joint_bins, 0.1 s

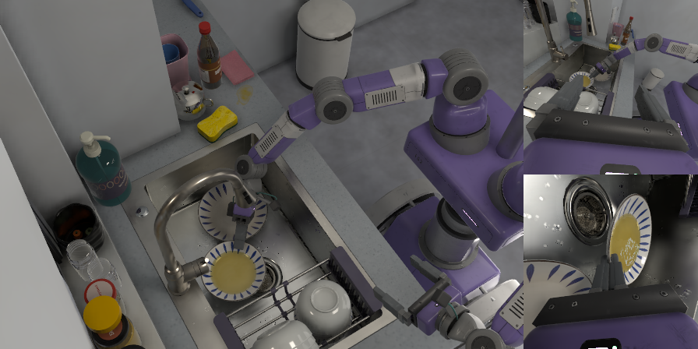R joints 25 83 -2 48 55 40 -31, 660 -224 76, 52 56 -64, 42 48 77, 5. L joints 16 30 -9 87 54 84 58, 498 182 478, 13 -94 -33, -99 -15 4, 94. Torso joints 175. Camera 956 456 1634, -25 -46 -85, -86 51 -2

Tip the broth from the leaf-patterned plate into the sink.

129 127 127 127 125 131 125 0 128 128 128 128 128 128 128 255 128
